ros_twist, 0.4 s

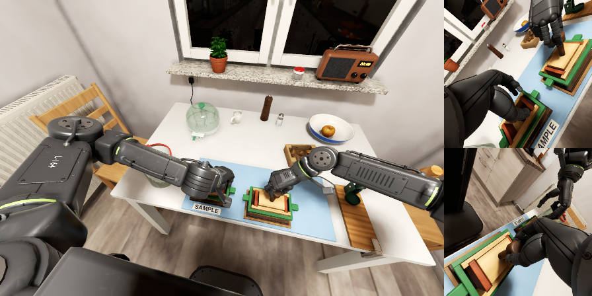R 421 -115 162, 2 0 -100, -33 95 -1, 23, tips 14 19 106, 19 55 106, 2 54 106, -8 34 56, -18 33 50. L 395 67 184, 0 0 -100, -94 35 0, 35, tips 13 -15 104, 20 -63 105, 5 -63 105, -9 -34 55, -18 -33 50. Base. Camera 130 17 691, 65 15 -75, 22 -98 0

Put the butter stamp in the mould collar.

right_twist: {linear: {x: 0.010, y: 0.007, z: -0.075}, angular: {x: -0.08, y: 0.11, z: 0.00}}
right_gripper: {position: 0.008}
right_thumb: {thumb_x: 0.000, thumb_y: 0.000, thumb_z: 0.000}
right_index: {index_x: 0.000, index_y: 0.000, index_z: 0.000}
right_middle: {middle_x: 0.000, middle_y: 0.000, middle_z: 0.000}
right_ring: {ring_x: 0.000, ring_y: 0.000, ring_z: 0.000}
right_little: {little_x: 0.000, little_y: 0.000, little_z: 0.000}
left_twist: {linear: {x: 0.000, y: 0.000, z: 0.000}, angular: {x: 0.00, y: 0.00, z: 0.00}}
left_gripper: {position: 0.035}
left_thumb: {thumb_x: 0.000, thumb_y: 0.000, thumb_z: 0.000}
left_index: {index_x: 0.000, index_y: 0.000, index_z: 0.000}
left_middle: {middle_x: 0.000, middle_y: 0.000, middle_z: 0.000}
left_ring: {ring_x: 0.000, ring_y: 0.000, ring_z: 0.000}
left_little: {little_x: 0.000, little_y: 0.000, little_z: 0.000}
cmd_vel: {linear: {x: 0.000, y: 0.000}, angular: {z: 0.000}}
